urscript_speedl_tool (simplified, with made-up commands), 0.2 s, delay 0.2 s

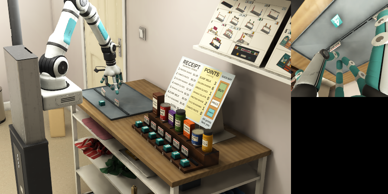R -183 878 2430, 12 99 6, 87 -13 48, 13, tips 0 -14 146, 113 -36 129, 8 11 147, -9 12 147, -111 -36 131. Base. Camera 1003, 0 36 93, 100 0 0

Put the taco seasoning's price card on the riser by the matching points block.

speedl(in_tool([0.236, -0.005, 0.050, 0.01, 0.01, -0.02]), a=5)
rq_move(234)
set_thumb([0.000, 0.000, 0.000])
set_index([0.000, 0.000, 0.000])
set_middle([0.000, 0.000, 0.000])
set_ring([0.000, 0.000, 0.000])
set_little([0.000, 0.000, 0.000])
set_base([0.000, 0.000, 0.00])
